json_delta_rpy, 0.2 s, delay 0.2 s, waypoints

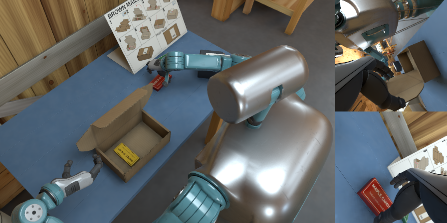R 586 -221 867, 3 -31 -95, 100 9 0, 87, tips 15 -4 125, 21 97 125, 4 98 125. L 443 312 1013, 68 -60 -42, 66 75 0, 62, tips 15 -8 125, 21 -85 125, 4 -85 125. Base. Camera 25 437 1823, 35 -45 -82, -77 -64 3

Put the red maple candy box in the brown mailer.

{"right": {"position": {"x": 0.0, "y": 0.0, "z": -24.0}, "grip": 0.75, "thumb": {"thumb_x": 0.2, "thumb_y": 6.0, "thumb_z": 0.1}, "index": {"index_x": 0.0, "index_y": -10.5, "index_z": 0.0}, "middle": {"middle_x": 0.0, "middle_y": -8.8, "middle_z": 0.0}}, "left": {"position": {"x": -0.9, "y": 0.3, "z": 0.0}, "grip": 0.65, "thumb": {"thumb_x": 0.1, "thumb_y": 0.3, "thumb_z": 0.0}, "index": {"index_x": 0.0, "index_y": -0.2, "index_z": 0.0}, "middle": {"middle_x": 0.0, "middle_y": -0.2, "middle_z": 0.0}}, "base": {"forward": 0.6, "left": -0.2, "turn_left": 0.0}}
